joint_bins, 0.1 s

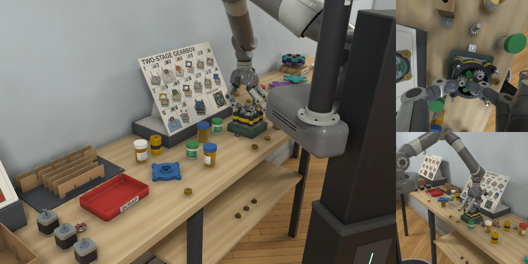R joints -41 58 -48 107 42 54 88, 572 23 88, -4 -4 -100, -77 -64 6, 13, tips 0 -19 158, 30 122 159, 0 17 160, -30 124 158. Torso joints 894. Base. Camera -662 644 647, 85 -29 -44, -32 -95 1

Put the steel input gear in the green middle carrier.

128 126 126 128 125 130 128 32 128 125 128 128 129 127 128 132 128 128 128 128 128 128 128 128
